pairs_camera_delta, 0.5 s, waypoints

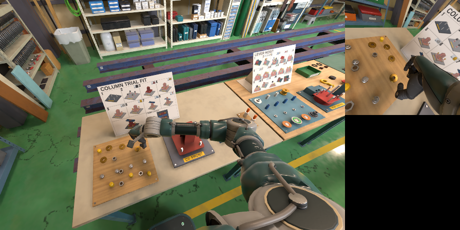R -181 148 695, -8 73 68, -77 -48 42, 25, tips 16 19 107, 16 75 107, 6 44 73, -10 40 65, -21 39 58. Base. Head -20 49. Camera 1557, 0 -65 -76

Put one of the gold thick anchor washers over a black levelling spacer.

position x=-15 y=+35 z=+38 rotation rx=+0.2 ry=+3.3 rz=+4.1 grip=+4 thumb thumb_x=+0 thumb_y=-3 thumb_z=+0 index index_x=+0 index_y=+3 index_z=+0 middle middle_x=+0 middle_y=+0 middle_z=+1 ring ring_x=+0 ring_y=+0 ring_z=+1 little little_x=+0 little_y=+0 little_z=+1
